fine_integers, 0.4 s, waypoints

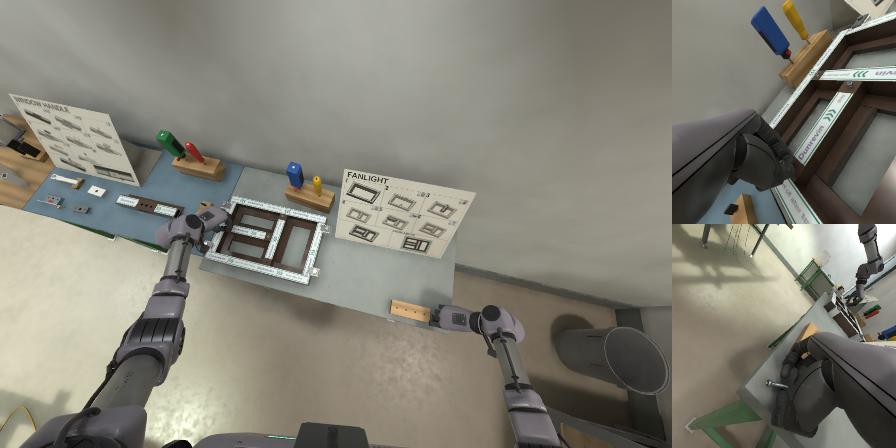R 244 -369 -1, 12 0 -99, 2 100 0, 8, tips 15 30 108, 22 63 110, 5 43 74, -11 40 66, -27 38 59. L 513 442 71, 9 5 -99, -87 49 -5, 0, tips 15 -40 124, 21 -52 125, 5 -53 125, -12 -41 61, -27 -39 55. Base. Camera 216 4 944, 36 3 -93, 8 -100 0
24363,-36913,-101,254,30175,-17,762,1537,3029,10798,2229,6251,10960,500,4330,7391,-1130,4009,6612,-2703,3753,5943,51325,44243,7147,-15277,26213,12,0,1497,-4036,12359,2084,-5211,12539,500,-5280,12478,-1150,-4111,6103,-2733,-3861,5543,0,0,0

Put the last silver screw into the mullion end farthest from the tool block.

24344,-36879,-132,394,30235,-52,21,1537,3529,10798,2109,5541,10959,500,4330,7400,-1146,3992,6528,-2704,3752,5951,51327,44264,7160,-15268,26261,129,0,1512,-4241,12297,2096,-5060,12427,500,-5171,12426,-1134,-4016,6184,-2707,-3769,5627,-56,59,2
